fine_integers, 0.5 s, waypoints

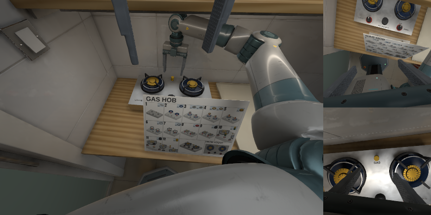R 683 -256 169, 1 0 -100, -57 -82 0, 100. L 309 -95 495, -1 -1 -100, 0 -100 1, 128. Base. Camera 127 -22 585, 57 -16 -80, -27 -96 0
68324,-25634,16857,29953,-9458,131,9993,30944,-9490,49507,31354,6,-91,12800,0,0,0

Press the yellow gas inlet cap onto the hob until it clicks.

60734,-22677,17560,29946,-9454,0,9994,30944,-9498,49504,31360,5,-68,12800,-7,-12,0
